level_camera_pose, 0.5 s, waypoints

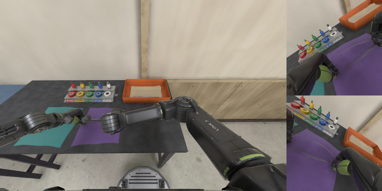R -164 517 280, -15 99 0, 0 0 100, 0, tips 15 49 124, 15 63 125, 7 45 63, -10 43 56, -22 42 51. L -349 518 282, 16 99 1, -3 1 -100, 0, tips 14 -38 125, 17 -49 125, 7 -43 70, -10 -41 63, -21 -40 56. Base. Head 0 46. Camera 1394, 0 72 69, 100 0 0
R459629320485599500500500600000t500500500i500500500m500500500r500500500l500500500 L413630321516599501497501400000t500500500i500500500m500500500r500500500l500500500 B500500500 E500500

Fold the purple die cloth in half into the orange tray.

Rt501508497i501493498 L413630321516599501497501400044t500533499i498463502m500500505r500500503l500500502
